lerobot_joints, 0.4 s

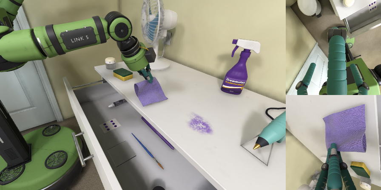R joints 75 79 -64 70 93 -68 73, 544 -571 287, 55 5 -83, -83 -7 -56, 4. L joints 138 -10 -109 33 140 -115 47, 452 -30 561, 0 0 -100, 0 -100 0, 102. Torso joints 595. Camera 240 -963 515, 49 70 -52, 83 -56 3
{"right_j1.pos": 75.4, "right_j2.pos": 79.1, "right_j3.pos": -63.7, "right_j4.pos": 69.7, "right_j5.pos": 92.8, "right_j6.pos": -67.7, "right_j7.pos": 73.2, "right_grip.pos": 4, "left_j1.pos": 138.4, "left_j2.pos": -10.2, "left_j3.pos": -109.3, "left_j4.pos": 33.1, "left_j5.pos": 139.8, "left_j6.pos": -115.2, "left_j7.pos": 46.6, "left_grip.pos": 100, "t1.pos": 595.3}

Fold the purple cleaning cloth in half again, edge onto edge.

{"right_j1.pos": 81.6, "right_j2.pos": 76.2, "right_j3.pos": -60.9, "right_j4.pos": 77.8, "right_j5.pos": 86.0, "right_j6.pos": -75.7, "right_j7.pos": 94.6, "right_grip.pos": 0, "left_j1.pos": 138.3, "left_j2.pos": -10.5, "left_j3.pos": -109.3, "left_j4.pos": 32.7, "left_j5.pos": 139.8, "left_j6.pos": -115.4, "left_j7.pos": 46.5, "left_grip.pos": 100, "t1.pos": 595.3}
